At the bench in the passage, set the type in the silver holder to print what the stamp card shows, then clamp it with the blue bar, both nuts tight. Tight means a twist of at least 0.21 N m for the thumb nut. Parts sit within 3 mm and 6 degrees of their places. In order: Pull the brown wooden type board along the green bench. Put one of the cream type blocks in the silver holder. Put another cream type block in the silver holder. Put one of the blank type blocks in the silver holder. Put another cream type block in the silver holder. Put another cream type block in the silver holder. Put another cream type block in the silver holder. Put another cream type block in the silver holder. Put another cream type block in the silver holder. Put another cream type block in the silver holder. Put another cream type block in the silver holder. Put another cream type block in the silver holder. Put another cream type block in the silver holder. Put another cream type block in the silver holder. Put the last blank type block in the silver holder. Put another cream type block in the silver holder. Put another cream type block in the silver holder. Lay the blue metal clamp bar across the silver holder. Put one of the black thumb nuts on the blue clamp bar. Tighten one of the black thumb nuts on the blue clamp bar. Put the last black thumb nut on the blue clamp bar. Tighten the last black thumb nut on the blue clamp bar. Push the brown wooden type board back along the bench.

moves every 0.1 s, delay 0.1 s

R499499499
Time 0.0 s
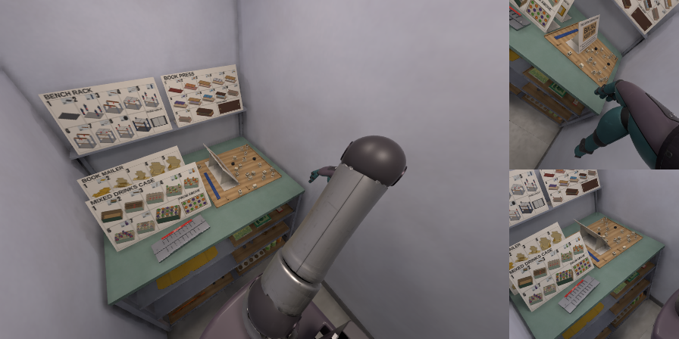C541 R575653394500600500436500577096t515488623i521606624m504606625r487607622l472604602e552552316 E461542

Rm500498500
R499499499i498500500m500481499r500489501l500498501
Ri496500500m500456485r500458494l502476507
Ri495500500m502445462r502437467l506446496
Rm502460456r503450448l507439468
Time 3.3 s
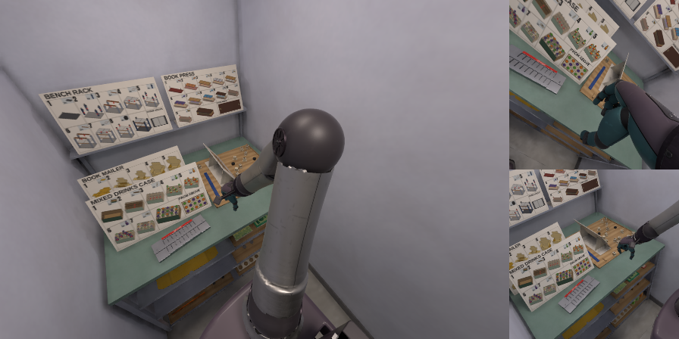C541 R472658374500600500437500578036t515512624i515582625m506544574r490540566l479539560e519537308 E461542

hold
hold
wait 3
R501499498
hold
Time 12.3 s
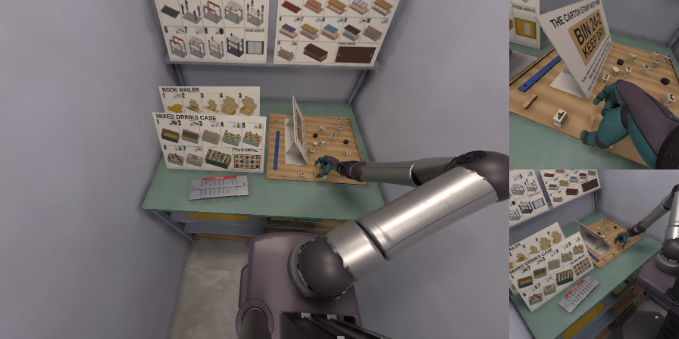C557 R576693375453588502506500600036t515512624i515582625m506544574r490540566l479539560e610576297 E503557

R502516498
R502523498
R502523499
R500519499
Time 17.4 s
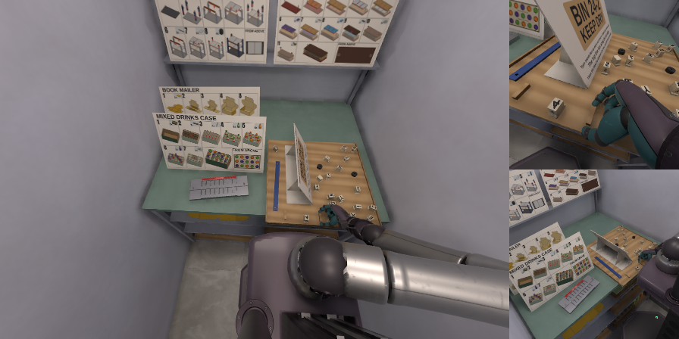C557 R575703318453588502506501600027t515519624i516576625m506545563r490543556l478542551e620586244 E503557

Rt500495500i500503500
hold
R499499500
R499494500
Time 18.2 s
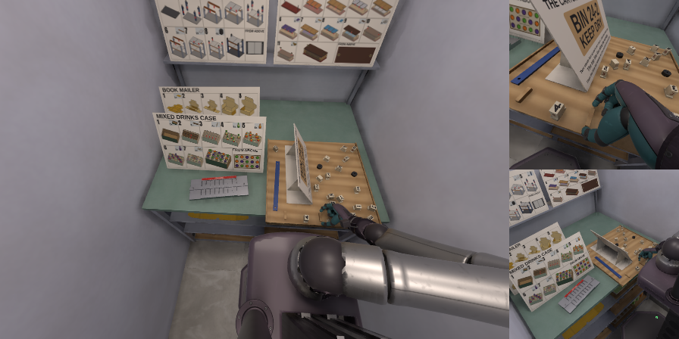C557 R575698318453588503507500600026t515519624i515576625m506543573r490540565l479539559e618582245 E503557

R525452524491514493500t500511498i501489498m500500499r500501499l500501499
R537456531488521490500t500504500i500496500m500500501r500501500l500500499
R545464533487526488500t501512498i501488498m500500498r500501498l500500498
R551476529487529488500t499494501i499504501m500500501r500500501l500500501
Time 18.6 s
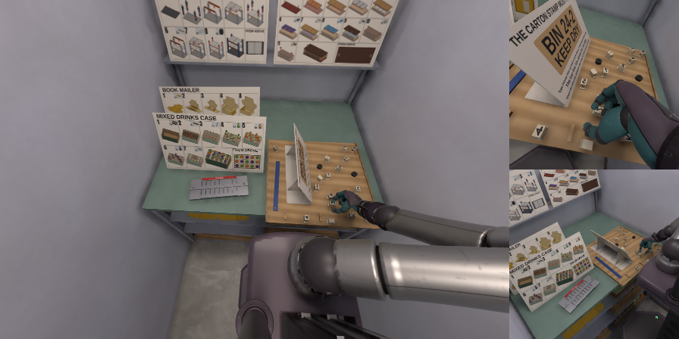C557 R585682326462593500525510596016t515526624i516570625m506543574r490540565l479539559e608561251 E503557

R554486522488532488500e499500498
R552497513490535488500t499492501e516522486
R547504505492537488500e525533484
R539508500494538488500e525533497
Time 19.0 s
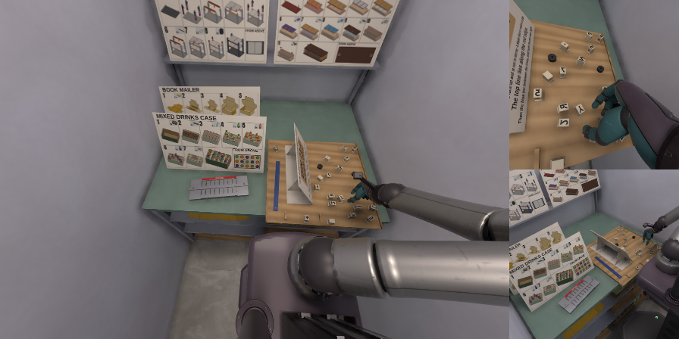C557 R604678334475597499562517577022t514521624i515573625m506543574r490540566l478539560e605556254 E503557

R531511497495539488500e523530510
R522514494496539489500e521528521
R517516492497539490500e518526529
R512517491497536491500e515524532
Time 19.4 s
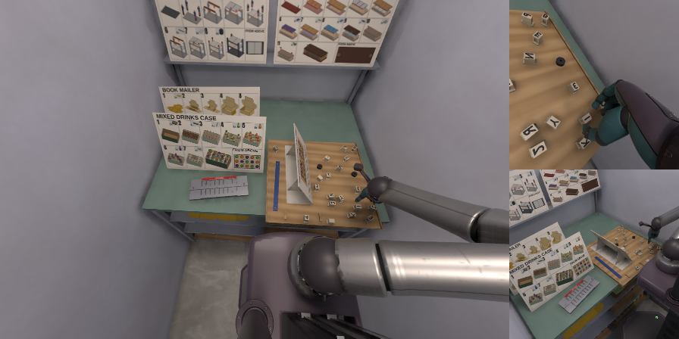C557 R615682333488599502592510539023t515521624i515573625m506543574r490540566l478539560e613566256 E503557

R509516492497531492500e512523533
R505515493497526493500e510521529
R503513494497521495500
R501511495498515497500
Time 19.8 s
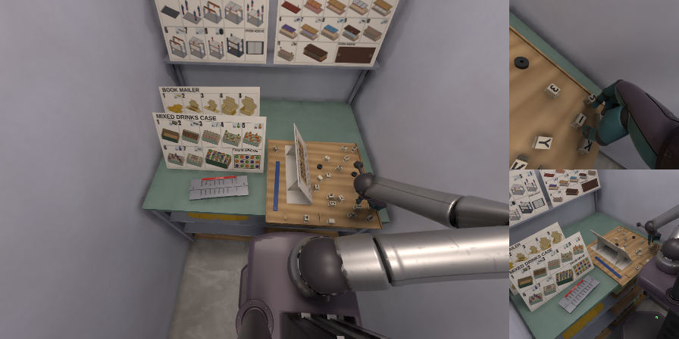C557 R619688330498600501600502503023t515521624i515573625m506543574r490540566l478539560e617574266 E503557

R500507497499509499500
R499504498
hold
hold
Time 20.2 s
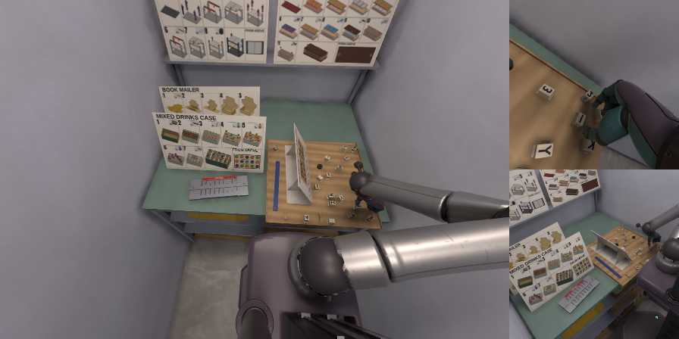C557 R619690329499600500600501491023t515521624i515573625m506543574r490540566l478539560e618578271 E503557

hold
R499509501499500499500
R499517503499499499500
R498523504
R498523502e507521509
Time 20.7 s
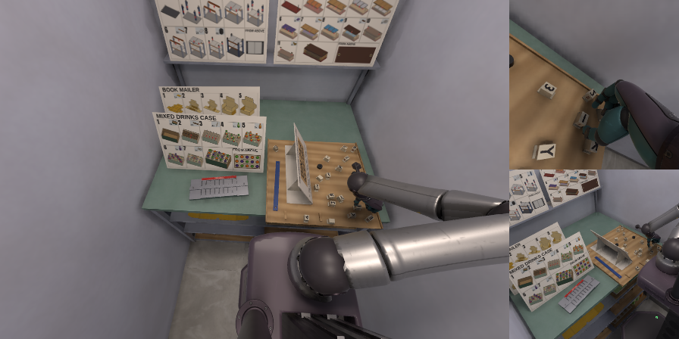C557 R619694330500600499600500492023t515521624i515573625m506543574r490540566l478539560e619580273 E503557

R499518501
R499513499
R499507499
R499504499
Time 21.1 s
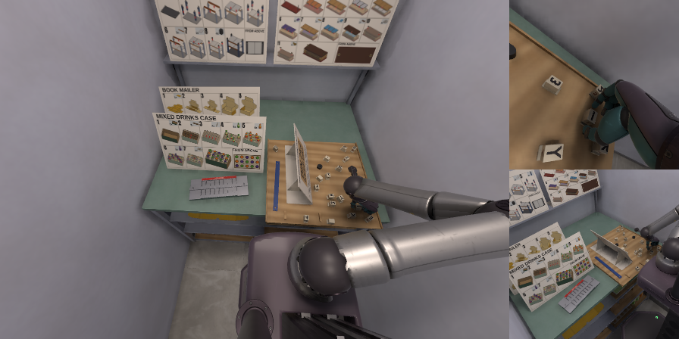C557 R619700331500600499600500492023t515521624i515573625m506543574r490540566l478539560e621586276 E503557

hold
hold
hold
Rt500512500i500489500
hold
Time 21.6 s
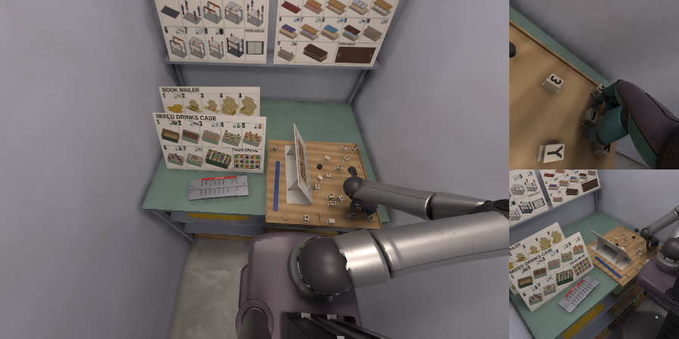C557 R619701331500600499600500492023t515521624i515573625m506543574r490540566l478539560e621587276 E503557

Rt500505500i500494500
Rt501505499i501495499m500500499r500500499l501500499
Rt502512496i502489496m500500497r500500497l501500497
Rt502519494i503482494
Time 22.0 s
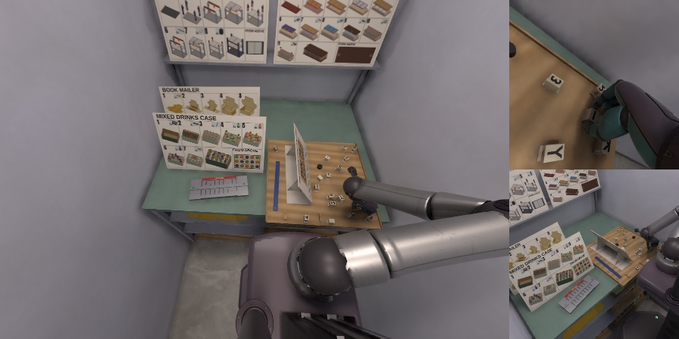C557 R619701331500600499600500492011t515529625i515565626m506543574r490540566l479539560e621587276 E503557

R500497500m500500497r500500497l501500497
R499493500m500500497r500500497l500500498
R499486500m500500497l500500498
R499480499m500500497r500500497l500500498
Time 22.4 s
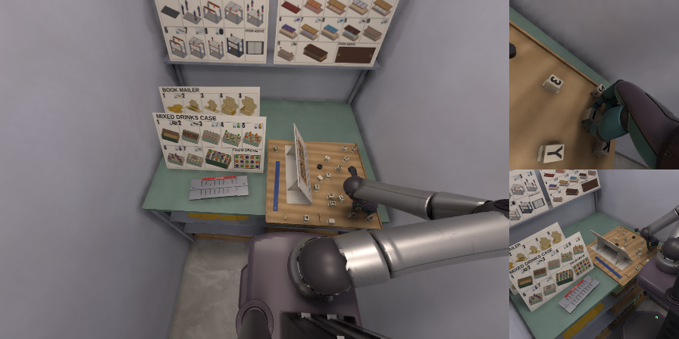C557 R619700331500600499600500492008t515531624i516564625m506544570r490540562l479539556e621586276 E503557

R500476499e495482491
R499476499m500500497r500501497l500501498e495483490
R499481499
Rm500500497r500501498l500501498
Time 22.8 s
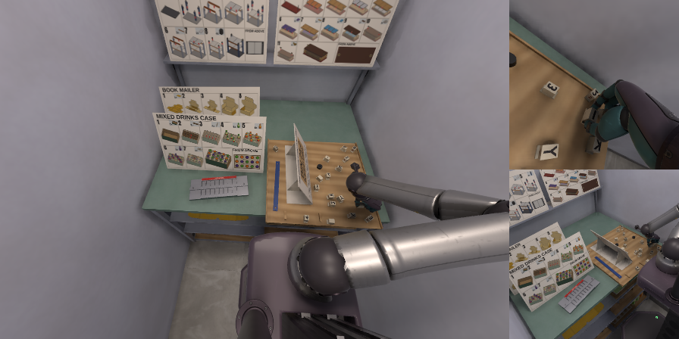C557 R619693331500600499600500492009t515531624i516564625m506544567r490540559l479540554e619581273 E503557

R499496499
Rm500501498r500501498l500501498
hold
hold
R496496500500498500500r499501499
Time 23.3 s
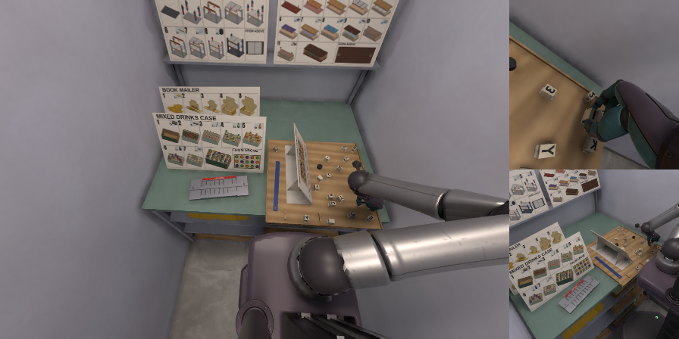C557 R619690331500600499600500492009t515531624i516564625m506545563r490542556l478541551e618579272 E503557

R491492502500495500500
R480483505500492500500
R469475509501490501500
R455466513501488501500e487475505
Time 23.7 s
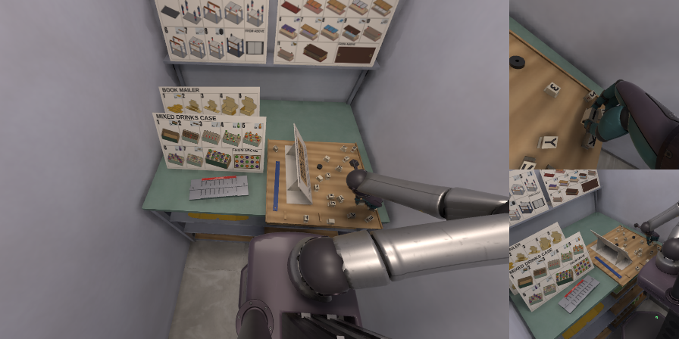C557 R615687332500600499600500499009t515531624i516564625m506545563r490543556l478542551e617576273 E503557

R446460515500486501500e484473507
R441456517500485501500e481472511
R439456518500485502500e479471512
R437457519500485502500e479473515
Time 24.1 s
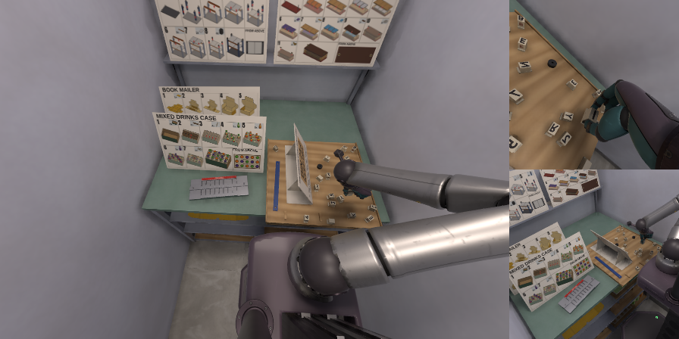C557 R597673337499600500599501515009t515531624i516564625m506545563r490543556l478542551e612567275 E503557

R436459519500484502500e479477516
R435460520500483502500e480480518
R434462521499482502500e480484521
R432466523499479503500e481489525
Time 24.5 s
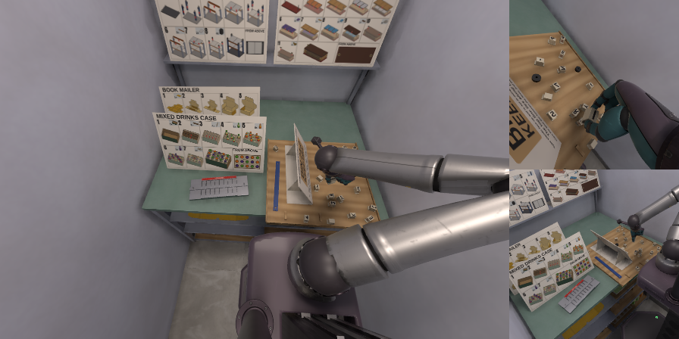C557 R574659344497600500594503534009t515531624i516564625m506545563r490543556l478542551e605558281 E503557

R431472524499477503500e482494530
R430481525499473503500e483500536
R429491525498471502500e483506543
R429504525498468501500e482513550
